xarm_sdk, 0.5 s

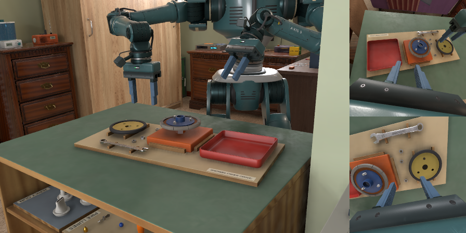R 470 -371 125, 0 1 -100, -39 -92 -1, 64. L 465 -101 198, 46 -48 -75, -73 -69 -1, 36. Base. Camera 1516 -157 396, -95 -11 -30, -10 99 -4
right.set_servo_cartesian([469.5, -370.7, 125.4, -179.6, 0.1, -22.9])
right.set_gripper_position(496)
left.set_servo_cartesian([464.6, -101.0, 198.1, -179.0, -41.6, -47.3])
left.set_gripper_position(281)
base.move(0.0, 0.0, 0.0)

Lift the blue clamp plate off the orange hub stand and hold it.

right.set_servo_cartesian([476.5, -378.6, 135.7, -179.6, -0.1, -24.4])
right.set_gripper_position(562)
left.set_servo_cartesian([489.3, -201.1, 155.1, -179.8, -44.6, -36.9])
